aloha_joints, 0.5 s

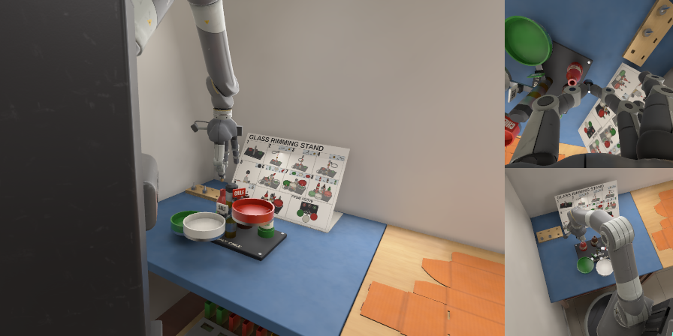R joints 44 35 12 106 -21 41 -14, 518 -309 187, 7 -3 -100, 92 -38 8, 2, tips 0 -14 176, 30 95 176, 0 12 178, -30 100 174. Torso joints 882. Base. Camera -484 -129 499, 92 -26 -29, -26 -96 5
[0.769, 0.615, 0.208, 1.855, -0.363, 0.708, -0.246, 0.02, 0.000, -0.014, 0.176, 0.030, 0.095, 0.176, 0.000, 0.012, 0.178, -0.030, 0.100, 0.174, 0.882, 0.000, 0.000, 0.000]

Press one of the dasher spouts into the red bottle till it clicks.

[0.812, 0.572, 0.209, 1.945, -0.346, 0.669, -0.274, 0.00, 0.000, -0.006, 0.173, 0.030, 0.095, 0.176, 0.000, 0.000, 0.173, -0.030, 0.097, 0.176, 0.882, 0.000, 0.000, 0.000]
